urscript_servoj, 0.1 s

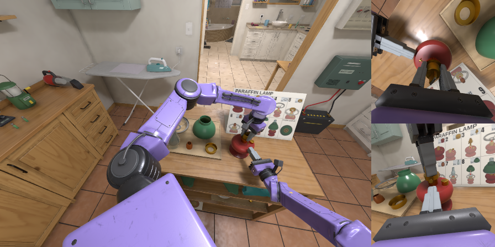R joints 91 -9 33 66 127 -53 22, 581 187 105, 40 91 -8, 91 -41 0, 0. L joints 103 37 64 73 -48 -91 53, 605 250 145, 0 1 -100, 11 99 1, 33. Torso joints 829. Base. Head 57 46. Camera 94 68 687, 38 58 -72, 83 -55 0
servoj([1.5933, -0.1587, 0.5694, 1.1461, 2.2110, -0.9199, 0.3771]) # right
rq_move(255) # right
servoj([1.7951, 0.6413, 1.1160, 1.2817, -0.8396, -1.5833, 0.9305]) # left
rq_move(166) # left
set_torso([0.829])
set_base([0.000, 0.000, 0.0000])
set_head([0.9881, 0.8007])

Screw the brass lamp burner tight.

servoj([1.5875, -0.1629, 0.5675, 1.1360, 2.2064, -0.9180, 0.3833]) # right
rq_move(254) # right
servoj([1.7256, 0.6614, 1.2237, 1.2801, -0.8876, -1.6378, 0.3000]) # left
rq_move(255) # left
set_torso([0.831])
set_base([0.000, 0.000, -0.0004])
